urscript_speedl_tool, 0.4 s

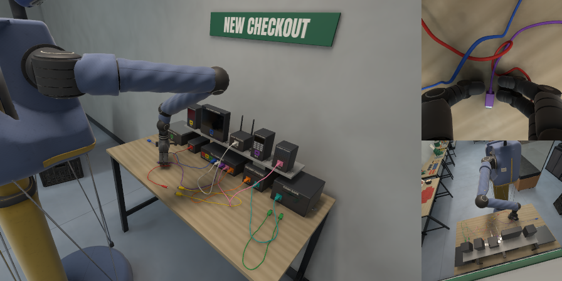R -247 784 1209, 0 100 0, 10 0 -99, 20, tips 0 -23 158, 15 20 159, -15 19 160. Base. Camera 787, 3 45 89, 100 -6 0

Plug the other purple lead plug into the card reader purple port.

speedl(in_tool([0.000, -0.001, 0.004, 0.00, 0.00, 0.00]), a=5)
rq_move(223)
set_thumb([0.000, -0.005, 0.004])
set_index([0.000, 0.007, 0.004])
set_middle([0.000, 0.010, 0.004])
set_base([0.000, 0.000, 0.000])
